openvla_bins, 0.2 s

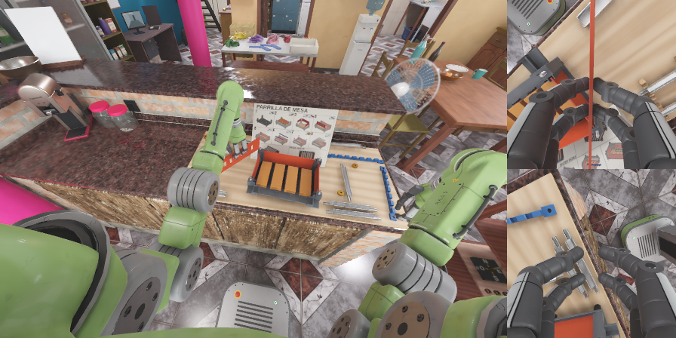R 522 153 584, 0 63 78, -49 68 -55, 16, tips 18 -16 147, 18 16 147, -18 16 147, -18 -16 147. L -74 -70 721, 0 63 78, -65 -60 48, 0, tips 18 6 146, 18 -7 146, -18 -7 145, -18 6 146. Base. Camera 1664, 0 -63 -78

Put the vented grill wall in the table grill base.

128 128 128 128 128 128 32 128 128 128 128 128 128 128 128 128 128 128 128 128 128 128 128 128 128 0 128 128 128 128 128 128 128 128 128 128 128 128 128 97 148
